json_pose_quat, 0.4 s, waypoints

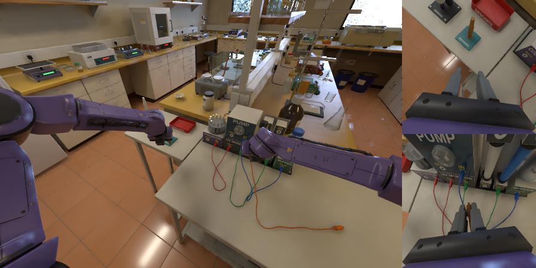R 603 -78 959, 58 6 -81, 10 -100 0, 13. L 610 314 935, 46 14 -88, 29 -96 0, 36. Base. Camera 133 20 1423, 75 18 -64, 24 -97 0
{"right": {"position": [0.603, -0.078, 0.959], "rotation": [0.015, -0.951, -0.047, -0.304], "gripper": 0.013}, "left": {"position": [0.610, 0.314, 0.935], "rotation": [0.035, -0.959, -0.140, -0.244], "gripper": 0.036}, "base": [0.000, 0.000, 0.000]}

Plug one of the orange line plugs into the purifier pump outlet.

{"right": {"position": [0.667, 0.005, 0.947], "rotation": [-0.048, -0.883, 0.096, -0.457], "gripper": 0.000}, "left": {"position": [0.609, 0.314, 0.935]}}
